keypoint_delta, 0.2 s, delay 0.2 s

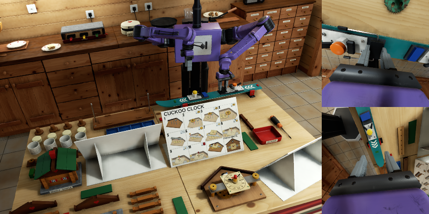R 123 768 1544, 0 100 0, 13 0 -99, 52. L 369 987 1624, 0 100 0, -97 0 -25, 33. Base. Camera 1078, -4 57 82, 100 6 0

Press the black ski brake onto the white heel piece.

R500500500 L499503499531500509468500493 B500500500
